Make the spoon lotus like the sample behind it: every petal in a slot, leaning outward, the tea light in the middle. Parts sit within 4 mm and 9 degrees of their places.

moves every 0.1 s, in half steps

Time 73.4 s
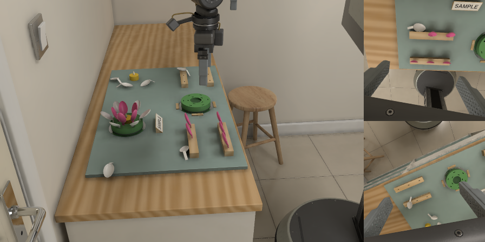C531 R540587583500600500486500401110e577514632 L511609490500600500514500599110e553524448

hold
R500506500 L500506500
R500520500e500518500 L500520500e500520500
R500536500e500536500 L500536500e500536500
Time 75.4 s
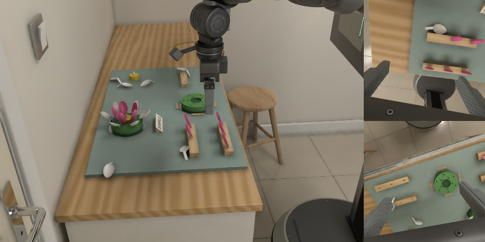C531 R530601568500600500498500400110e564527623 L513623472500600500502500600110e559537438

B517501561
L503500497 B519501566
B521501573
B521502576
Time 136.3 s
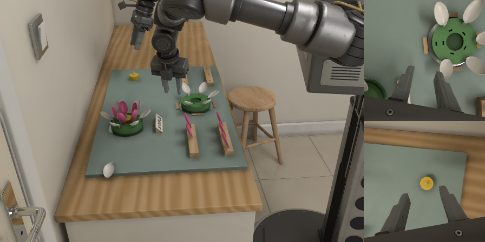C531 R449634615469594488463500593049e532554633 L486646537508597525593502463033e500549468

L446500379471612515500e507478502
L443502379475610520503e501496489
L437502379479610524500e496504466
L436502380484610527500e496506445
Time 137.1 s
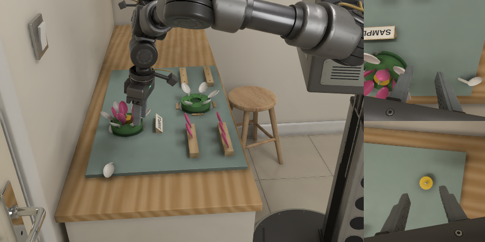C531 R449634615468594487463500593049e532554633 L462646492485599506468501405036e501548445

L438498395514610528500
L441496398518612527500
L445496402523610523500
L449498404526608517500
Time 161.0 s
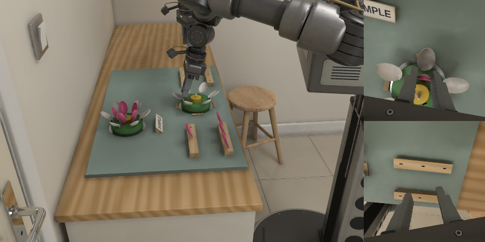C531 R501633612500600500462500593038e546543648 L496656553472596498495501600022e509557504

hold
L500500500501500501510
hold
hold
hold
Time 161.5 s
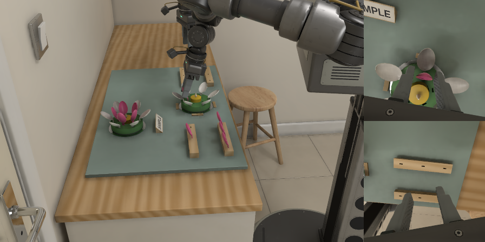C531 R501633612500600500462500593038e546543648 L496656553472596498495500600032e509557504

L501492499
L501476499
L505458493499500499500
L513446478500500494500
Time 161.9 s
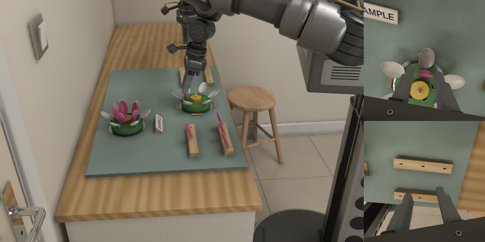C531 R501633612500600500462500593038e546543648 L497650552472596498495501600032e509554503

L528450453501500489503
L550464421501500483500
L567480395501500477503e472472399
L573488381503500473500e472480385
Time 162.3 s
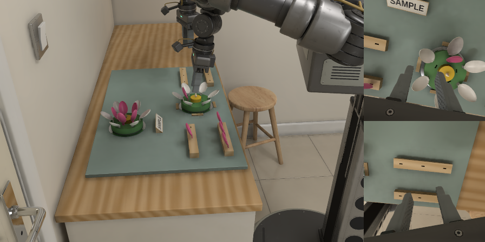C531 R501633612500600500462500593038e546543648 L507644536484599499495500600036e505546488

L575492379502500472500
L574498385500500473500
L565506402500500476500
L548520430500500482500
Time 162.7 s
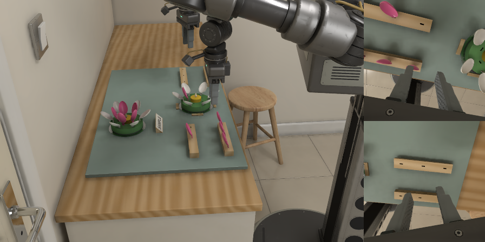C531 R501633612500600500462500593038e546543648 L519643517499600500495500600036e501546466

L526526460501500489500
L512520484
hold
hold
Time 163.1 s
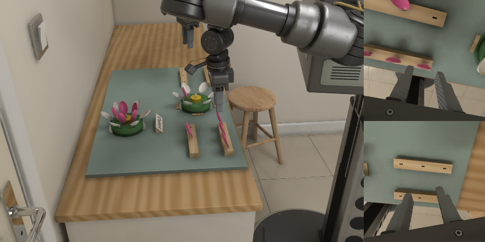C531 R501633612500600500462500593038e546543648 L522647512504600501495499600036e499549461

hold
L500512500
L499526499
L500540500
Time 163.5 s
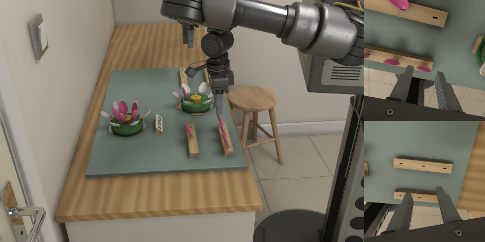C531 R501633612500600500462500593038e546543648 L522650512504600501495500600036e499552461

L500542500500502500500
L501536501
L503528500500500500497
L501518499
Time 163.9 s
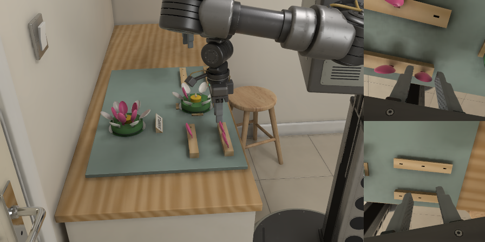C531 R501633612500600500462500593038e546543648 L523657512504600500496500600036e498558463

L501512499
L500504500500500500497
hold
L500500500500500500497
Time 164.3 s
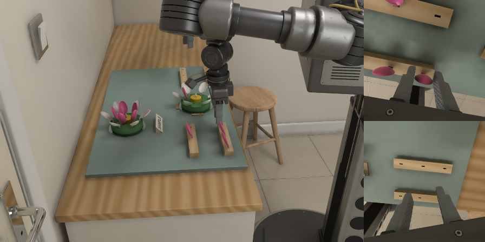C531 R501633612500600500462500593038e546543648 L523658512504600500496500600028e497559463

hold
L500500500500500500497
hold
L500500500500500500497
hold
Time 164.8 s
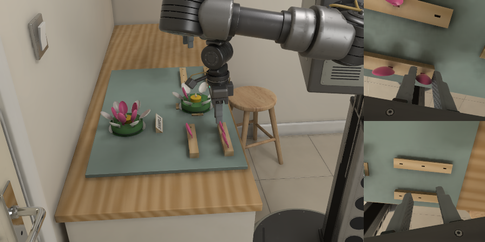C531 R501633612500600500462500593038e546543648 L523658512504600500496500600025e497559463

L500500500500500500497
hold
L500496500500500500497
L499482499
L499462499500500500497
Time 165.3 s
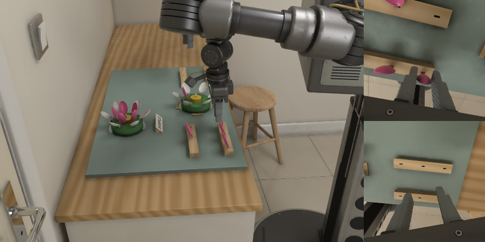C531 R501633612500600500462500593038e546543648 L522656512504600500496500600023e497558463

L499444501
L495434507500492500500e515440492
L484428527500468500497e518438505
L469434552500440503500e517448525
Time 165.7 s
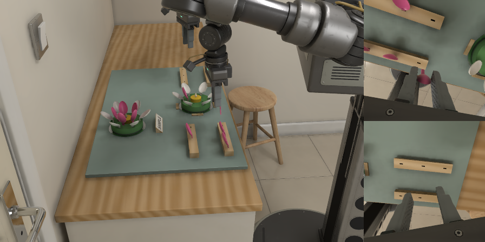C531 R501633612500600500462500593038e546543648 L520643515503600501482500598023e500548462

L456456577499414501500e511474549
L448480589497400503500
L445498592497394503500
L446506589497396503500
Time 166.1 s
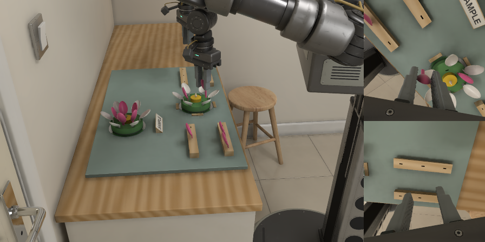C531 R501633612500600500462500593038e546543648 L510639532501600500424501565022e502545474

L453524577499410501500
L464542562500428503500
L480554537500454503500
L489550518500478503500
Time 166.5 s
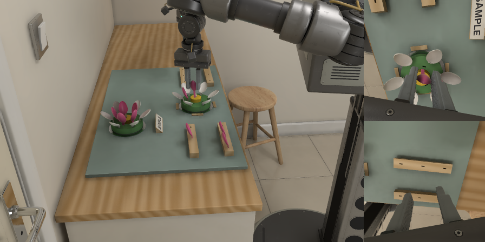C531 R501633612500600500462500593038e546543648 L504645543501600500404501528022e502554486

L496532504
L500512500500498500500
hold
hold
L500500500
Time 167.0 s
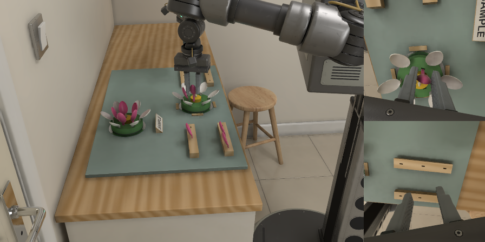C531 R501633612500600500462500593038e546543648 L504649543500600499403501525022e502557487

L500504500
L500506503
L501510504500498503500
L501510504
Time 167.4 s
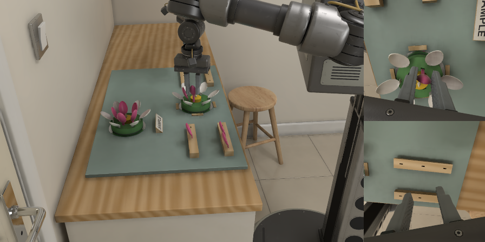C531 R501633612500600500462500593038e546543648 L504650544500600499403500524022e502557488

L501510501
L500508500
L500508497
L500508497
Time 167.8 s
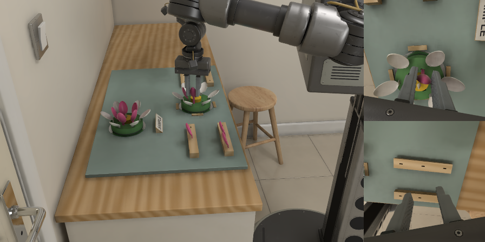C531 R501633612500600500462500593038e546543648 L504652544499600499403499524022e502559489

L500510500
L500512500
L500514500
L501512499
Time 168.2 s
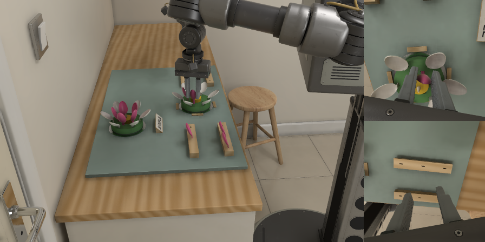C531 R501633612500600500462500593038e546543648 L504655544499600499403499524022e502560489

L501512499
hold
hold
hold
L500500500500500500510
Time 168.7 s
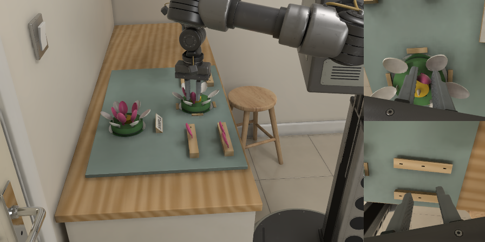C531 R501633612500600500462500593038e546543648 L504656544499600499403499524022e501562489

hold
hold
hold
L500492500
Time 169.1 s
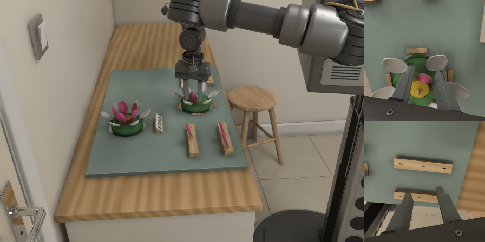C531 R501633612500600500462500593038e546543648 L504656544499600499403500524032e501562489

L500476500
L501456499500502500500
L503442492500506500500
L512440471500520500500
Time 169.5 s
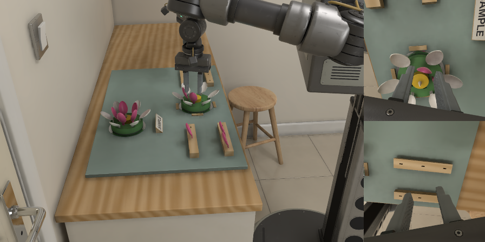C531 R501633612500600500462500593038e546543648 L504647543499600499404499527032e502556488

L526450436501548499500
L536468406503574497503e494454412
L544484388503588497500e494464401
L548496379502592496504
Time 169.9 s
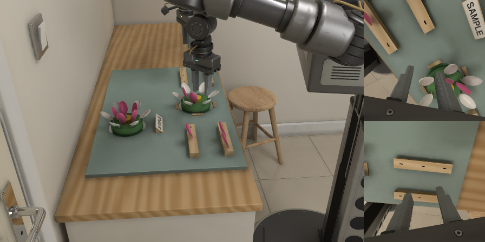C531 R501633612500600500462500593038e546543648 L511641525500600501428499570036e501547472

L551500380500594497500
L547504385500592497500
L544508393500584497500
L536516411499568496500
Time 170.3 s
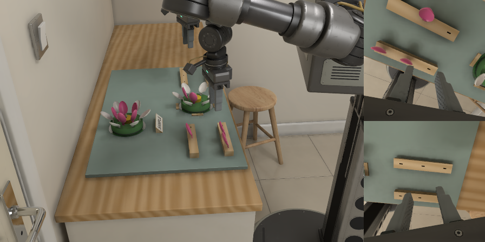C531 R501633612500600500462500593038e546543648 L520642503502600501480499598036e501546452

L525526440499546496500
L515528468499526499500
L506518489
hold
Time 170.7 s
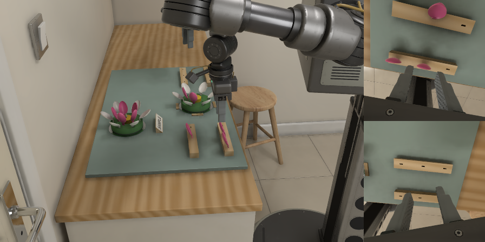C531 R501633612500600500462500593038e546543648 L523647497503600501497500600036e500550446

hold
hold
L500514500
L500528500
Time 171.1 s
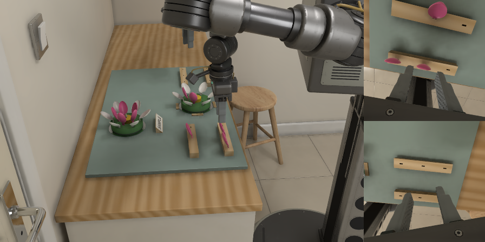C531 R501633612500600500462500593038e546543648 L523648497503600500496500600036e500551446

L500538500e491530508
L500540500e492532509
L503536500e491530505
L504530499501500499497e494526500
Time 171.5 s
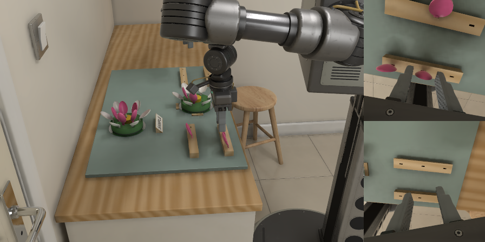C531 R501633612500600500462500593038e546543648 L523656497503600500496500600036e498557448

L500518500
L500512500
L500504500500500500497
hold
